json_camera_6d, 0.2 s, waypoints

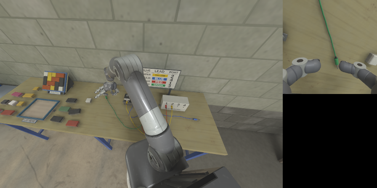R -310 8 930, -26 64 72, -92 6 -38, 34, tips 0 -29 158, 30 125 156, 0 27 159, -30 125 156. Base. Camera 833, 0 -66 -75
{"arm": {"position": [-0.310, 0.008, 0.930], "rotation": [0.283, 0.764, -0.580, -0.924, 0.055, -0.378], "gripper": 0.034, "thumb": [0.000, -0.029, 0.158], "index": [0.030, 0.125, 0.156], "middle": [0.000, 0.027, 0.159], "ring": [-0.030, 0.125, 0.156]}, "base": [0.000, 0.000, 0.000]}

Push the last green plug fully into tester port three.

{"arm": {"position": [-0.337, 0.015, 0.965], "rotation": [0.400, 0.747, -0.531, -0.891, 0.182, -0.416], "gripper": 0.034, "thumb": [0.000, -0.029, 0.158], "index": [0.030, 0.125, 0.157], "middle": [0.000, 0.027, 0.160], "ring": [-0.030, 0.125, 0.156]}, "base": [0.000, 0.000, 0.000]}
